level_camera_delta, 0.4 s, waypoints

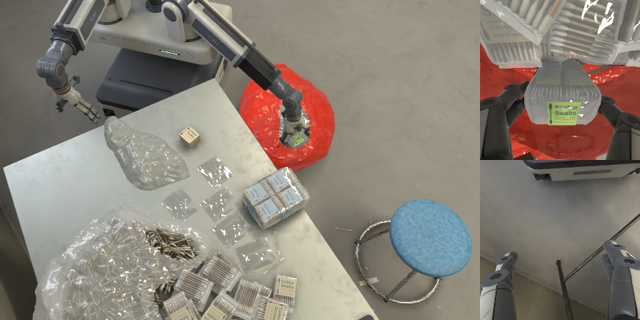R -609 1213 869, 0 100 0, 96 0 -27, 126, tips 0 -75 146, 12 74 147, -12 74 147. L 244 1456 893, 16 97 -20, 86 -4 50, 91, tips 0 58 145, 12 -50 146, -12 -50 146. Camera 1597, 0 88 48, 100 0 0

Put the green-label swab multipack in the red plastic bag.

R500500500 L499503501500500500532t500518500i500480501m500479501
